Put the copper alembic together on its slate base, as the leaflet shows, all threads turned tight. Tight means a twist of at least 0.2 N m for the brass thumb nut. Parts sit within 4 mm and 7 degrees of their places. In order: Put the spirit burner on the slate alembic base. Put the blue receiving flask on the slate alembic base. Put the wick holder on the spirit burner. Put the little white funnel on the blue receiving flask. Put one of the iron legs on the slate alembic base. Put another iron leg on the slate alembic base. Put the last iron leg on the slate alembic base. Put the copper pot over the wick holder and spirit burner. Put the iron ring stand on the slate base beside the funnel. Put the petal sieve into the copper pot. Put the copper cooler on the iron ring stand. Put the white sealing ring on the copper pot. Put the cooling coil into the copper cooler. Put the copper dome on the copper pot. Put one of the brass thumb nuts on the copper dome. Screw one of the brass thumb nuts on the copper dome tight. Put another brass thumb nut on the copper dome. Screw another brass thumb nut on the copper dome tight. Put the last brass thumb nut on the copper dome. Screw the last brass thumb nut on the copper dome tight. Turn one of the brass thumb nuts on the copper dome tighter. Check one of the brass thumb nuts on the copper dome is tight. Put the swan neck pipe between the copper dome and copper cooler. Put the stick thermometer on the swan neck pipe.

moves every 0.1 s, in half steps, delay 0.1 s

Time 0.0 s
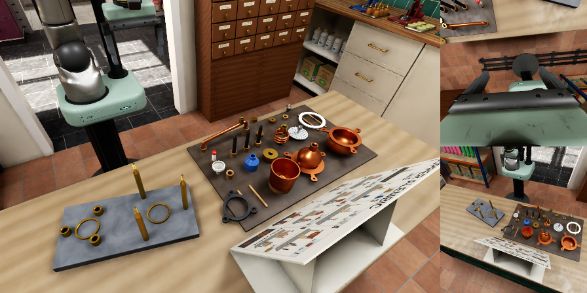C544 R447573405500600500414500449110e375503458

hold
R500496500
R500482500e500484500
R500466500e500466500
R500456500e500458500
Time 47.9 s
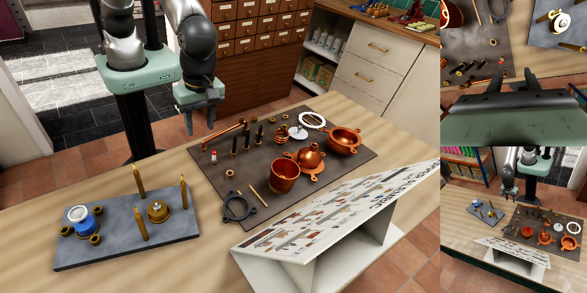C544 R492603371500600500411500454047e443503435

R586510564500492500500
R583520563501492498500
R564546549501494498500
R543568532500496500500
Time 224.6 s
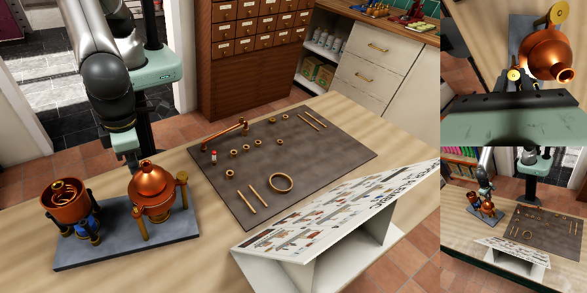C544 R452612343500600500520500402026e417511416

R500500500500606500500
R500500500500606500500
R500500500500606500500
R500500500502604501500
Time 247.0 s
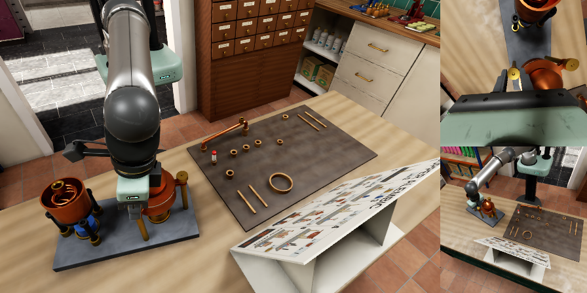C544 R460611314483598496480500598035e444548403

hold
R502502501501494498500
R502500501504458491500
R500500500507422483500
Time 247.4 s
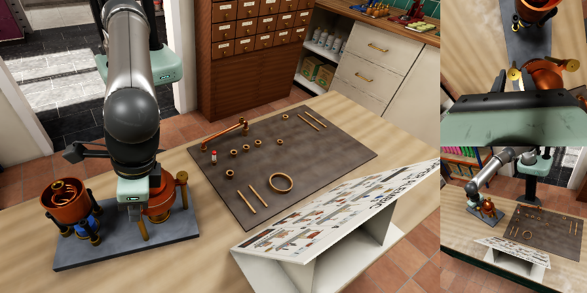C544 R460611314485599496473500596033e443546404

R500498500512406481500
R500498500515402484500
R500498500510400491500
R500498500503402497500
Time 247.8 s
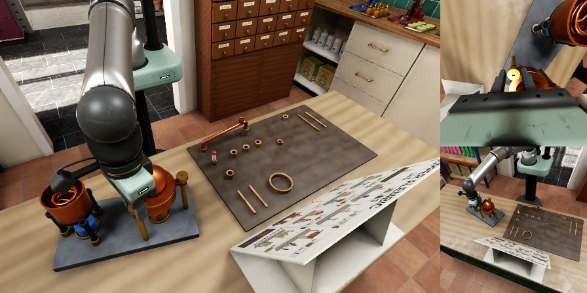C544 R460611314499600499416500554034e436544401

R500500500501402498500
R500502500500402500500
R500500500500402500500
R502500501500402500500
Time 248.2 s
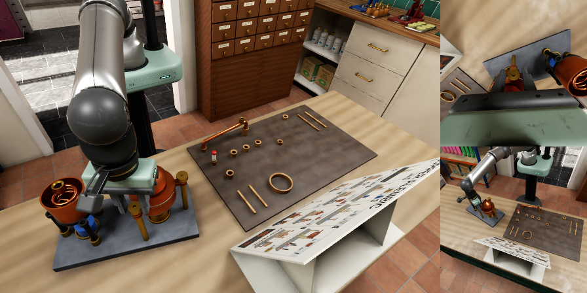C544 R460611314500600500402500481034e434544401

R498500499500402500500
R498498499500402500500
R500500500500402500500
R502502501499402502500
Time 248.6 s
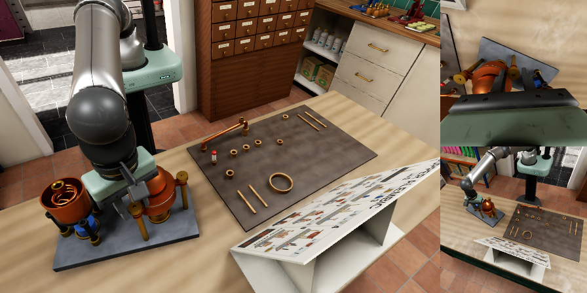C544 R460611314500600500442500419034e432545400

R500500500497402501500
R500500500500402500500
R498500499500402500500
R500500500500404500500
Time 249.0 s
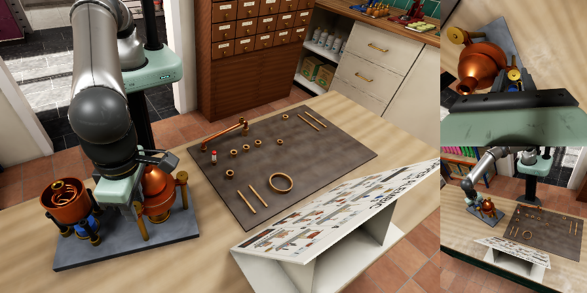C544 R460611314500600500515500401034e431544400

R500498500500402500500
R500500500500402500500
R500502500500402500500
R500500500500410500500
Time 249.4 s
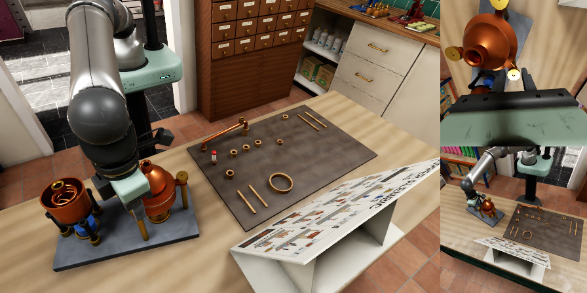C544 R460611314500600500579500438034e429545399

R501500498500444500500
hold
hold
hold
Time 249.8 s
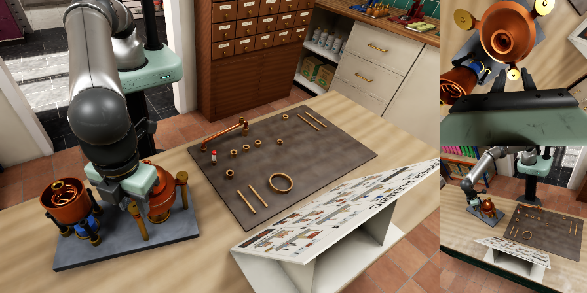C544 R460611314500600500595500469034e429546399

R500500500500500500466
hold
hold
hold
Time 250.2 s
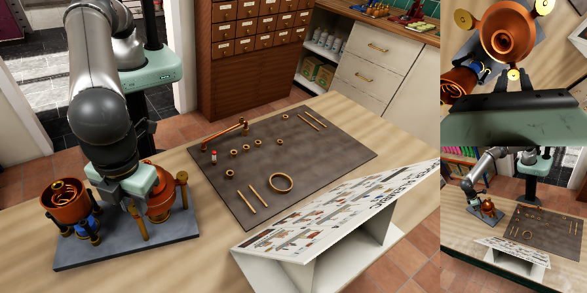C544 R460611314500600500595500469024e429546399

R500500500500524500500
R500500500500568500500
R500500500500596500500
R500500500500602500500
